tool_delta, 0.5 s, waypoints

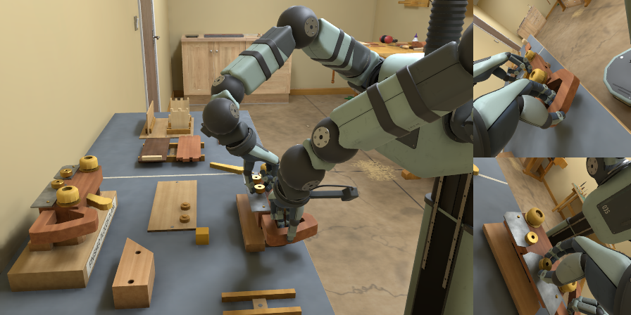R 53 391 806, 0 100 0, 90 0 43, 21, tips 12 21 105, 20 56 105, 5 55 105, -8 34 55. L 100 421 671, 0 100 0, 15 0 -99, 18, tips 12 -24 104, 20 -56 105, 5 -53 105, -8 -36 47. Base. Camera 1357, 0 37 93, 100 0 0

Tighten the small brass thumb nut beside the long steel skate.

R501500500500500589482t502518495i499491497m499493497r500500495 L500500500500500500485t501483495i499510497m500509498r500500500 B500500500
